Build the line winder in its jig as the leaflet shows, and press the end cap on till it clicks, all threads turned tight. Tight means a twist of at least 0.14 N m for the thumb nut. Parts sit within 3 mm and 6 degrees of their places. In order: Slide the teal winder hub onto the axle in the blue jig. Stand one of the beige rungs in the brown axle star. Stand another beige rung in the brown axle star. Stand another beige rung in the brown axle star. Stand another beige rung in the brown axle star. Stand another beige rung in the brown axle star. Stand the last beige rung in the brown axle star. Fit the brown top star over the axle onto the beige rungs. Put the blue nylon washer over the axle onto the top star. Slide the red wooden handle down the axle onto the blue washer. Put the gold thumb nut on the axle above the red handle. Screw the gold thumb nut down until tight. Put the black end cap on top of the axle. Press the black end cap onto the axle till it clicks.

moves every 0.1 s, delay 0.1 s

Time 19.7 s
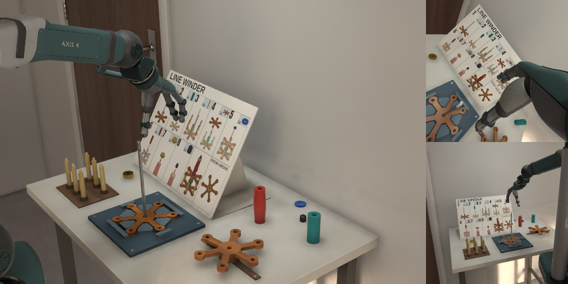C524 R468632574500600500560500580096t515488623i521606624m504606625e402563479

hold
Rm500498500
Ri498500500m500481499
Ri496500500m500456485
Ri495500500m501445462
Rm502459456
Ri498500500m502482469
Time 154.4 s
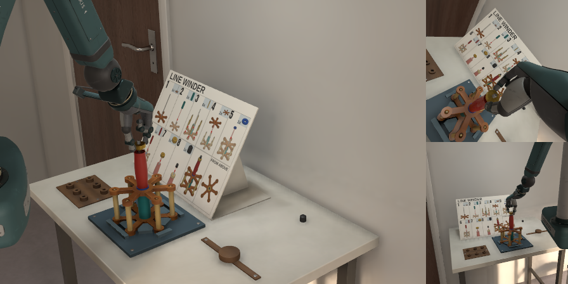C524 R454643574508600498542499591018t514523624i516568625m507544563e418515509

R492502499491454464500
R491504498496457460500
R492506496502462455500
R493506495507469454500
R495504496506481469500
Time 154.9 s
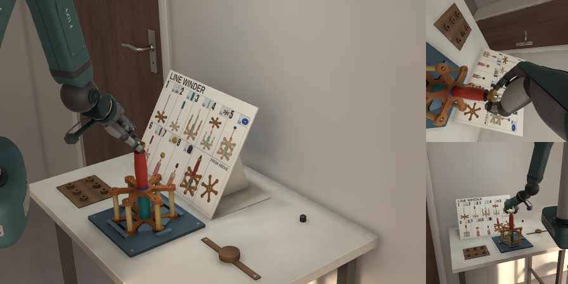C524 R452644573572564526467499594018t514523624i516568625m507544563e418519516

Ri500501500m500500503
Rm500500504
Rm500500503
Rt501505500i500497500m500500509
hold
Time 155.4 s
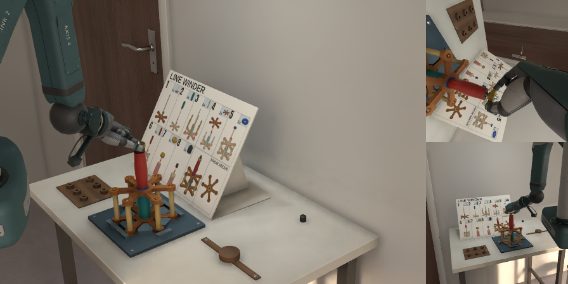C524 R452644573575560528465500594017t514524624i516569625m507543568e419522519

R500499499500501502500t501500500i500497500
R501499500499502504500i500496500
R502499501498504508500t501504499i500498499
R504497503495513523500t501509498i501494498m500500498
R506495504494526538500t501511498i501493498m500500497
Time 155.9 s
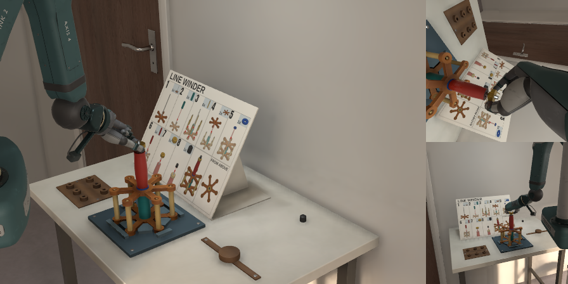C524 R453644573567572519473499596015t515525624i516566625m507544573e418519515

R507494504497536544500m500500497
R507495503501542542500t501510498i500492498m500500497
R508496501507546539500m500500497
R507498499513548534500m500500497
R506499496519549530500m500500497
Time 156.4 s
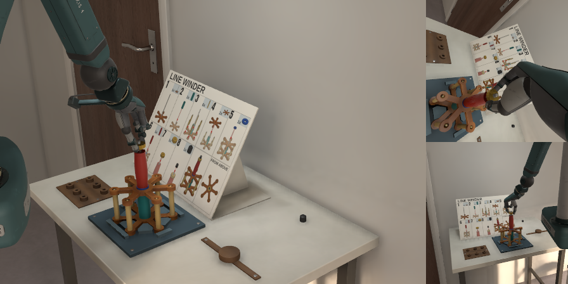C524 R454643574505600499546499589013t514526624i515565625m507544568e418515509

R505500494524548527500
R503502493530546524500m500500497
R502503491536543521500
R500505491543537517500m500500497
R499507491546530514500
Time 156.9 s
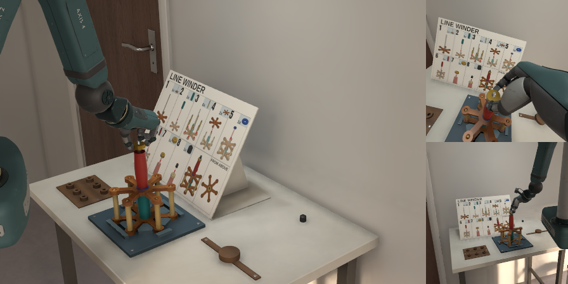C524 R454644573483579558595499530013t514526624i515565625m507544564e424519513

R499505493532517508500
R500502496514507503500m500501499
hold
R500500499500500500500
hold
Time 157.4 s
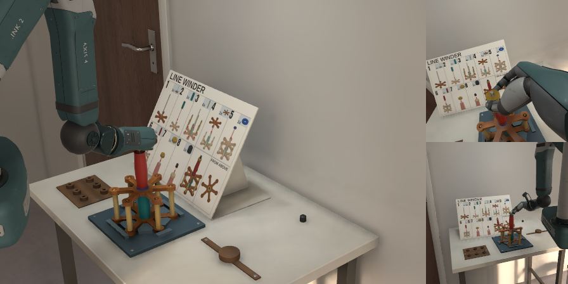C524 R454644572488558580599500514014t514526624i515566625m507545563e430528521

R500500500t501507499i501494499
R500500500497499500500t500502500i500498500
R500499501492497499500t500499500i500501500
R501497505476487494500t500498500i500502500
R502495508461476489500
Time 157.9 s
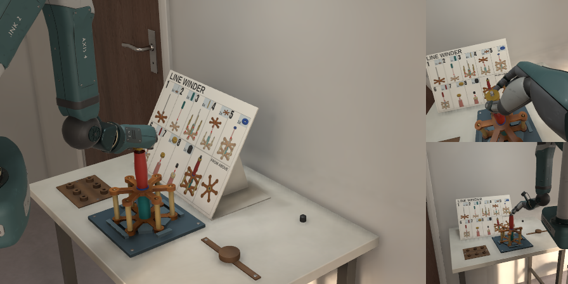C524 R454644573485570570598499522017t514524624i515567625m507545563e427523516

R501493508456466484500
R499494507460459480500
R498496507467454477500
R496498506473452474500
R494500504479451471500
